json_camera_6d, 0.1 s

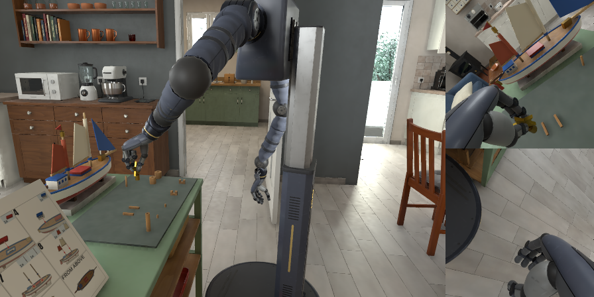R 226 278 1632, 57 80 17, -76 43 49, 31, tips 15 24 124, 21 70 125, 4 70 125, -12 70 122, -28 73 110. L -298 66 1044, -7 96 28, 99 10 -10, 0, tips 15 -40 124, 24 -53 125, 7 -55 125, -10 -43 56, -22 -42 51. Base. Camera 1286, 1 -96 -27
{"right": {"position": [0.226, 0.278, 1.632], "rotation": [-0.319, 0.405, -0.857, -0.758, 0.434, 0.487], "gripper": 0.031, "thumb": [0.015, 0.024, 0.124], "index": [0.021, 0.070, 0.125], "middle": [0.004, 0.070, 0.125], "ring": [-0.012, 0.070, 0.122], "little": [-0.028, 0.073, 0.110]}, "left": {"position": [-0.298, 0.066, 1.044], "rotation": [0.125, -0.270, 0.955, 0.990, 0.097, -0.102], "gripper": 0.000, "thumb": [0.015, -0.040, 0.124], "index": [0.024, -0.053, 0.125], "middle": [0.007, -0.055, 0.125], "ring": [-0.010, -0.043, 0.056], "little": [-0.022, -0.042, 0.051]}, "base": [0.000, 0.000, 0.000]}

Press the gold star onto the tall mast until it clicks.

{"right": {"position": [0.227, 0.278, 1.632], "rotation": [-0.319, 0.405, -0.857, -0.758, 0.434, 0.487], "gripper": 0.031, "thumb": [0.015, 0.024, 0.124], "index": [0.021, 0.070, 0.125], "middle": [0.004, 0.070, 0.125], "ring": [-0.012, 0.071, 0.122], "little": [-0.027, 0.073, 0.110]}, "left": {"position": [-0.330, 0.018, 1.044], "rotation": [0.125, -0.270, 0.955, 0.990, 0.097, -0.102], "gripper": 0.000, "thumb": [0.021, -0.078, 0.102], "index": [0.019, -0.033, 0.116], "middle": [0.004, -0.036, 0.114], "ring": [-0.010, -0.044, 0.055], "little": [-0.021, -0.041, 0.051]}, "base": [0.000, 0.000, 0.000]}
